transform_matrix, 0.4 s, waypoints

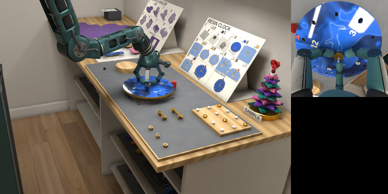R 490 134 891, 0 1 -100, -100 -6 0, 30, tips 0 -24 136, 20 12 136, -20 12 136. Base. Camera 9 -1034 1467, 34 83 -45, 93 -36 4
matrix: 0.064 -0.998 0.004 0.490 -0.998 -0.064 0.005 0.134 -0.005 -0.004 -1.000 0.891; gripper: 0.030; thumb: 0.000 -0.024 0.136; index: 0.020 0.012 0.136; middle: -0.020 0.012 0.136
base: 0.000 0.000 0.000

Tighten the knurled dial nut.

matrix: 0.064 -0.998 0.005 0.489 -0.998 -0.064 0.005 0.133 -0.005 -0.005 -1.000 0.892; gripper: 0.021; thumb: 0.000 -0.019 0.136; index: 0.016 0.010 0.136; middle: -0.016 0.010 0.136
